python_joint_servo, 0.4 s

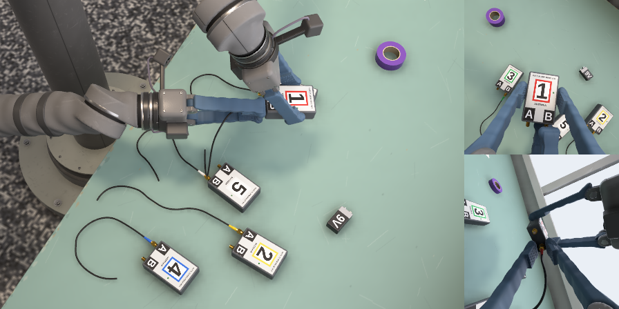R joints 18 15 -33 103 -136 32 -111, 605 54 167, 65 76 -8, 23 -9 97, 16. L joints 93 17 -101 83 108 -112 -28, 632 110 174, 28 32 -91, 75 -66 0, 53. Camera 952 -343 1081, -31 31 -90, 69 72 1
right.servo_j([0.321, 0.262, -0.572, 1.797, -2.381, 0.551, -1.941])
right.gripper.move(0.016)
left.servo_j([1.629, 0.295, -1.757, 1.454, 1.885, -1.949, -0.482])
left.gripper.move(0.053)

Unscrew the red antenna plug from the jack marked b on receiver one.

right.servo_j([0.195, -0.008, -0.292, 1.799, -2.418, 0.856, -1.349])
left.servo_j([1.629, 0.294, -1.757, 1.454, 1.886, -1.949, -0.481])
left.gripper.move(0.044)
